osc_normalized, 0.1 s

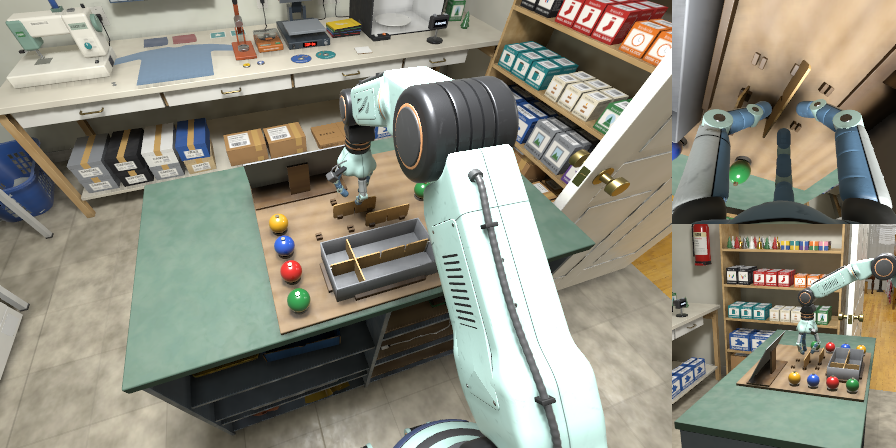R 607 -42 949, -1 0 -100, 100 1 -1, 34, tips 0 -25 147, 22 12 146, -22 12 147. Base. Camera 45 187 1536, 62 -19 -76, -30 -95 0

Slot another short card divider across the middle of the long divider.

[0.003, -0.001, -0.041, 0.000, 0.000, 0.000, 0.65, 0.000, 0.016, 0.000, -0.013, -0.006, 0.000, 0.016, -0.006, 0.000, 0.000, 0.000, 0.000]
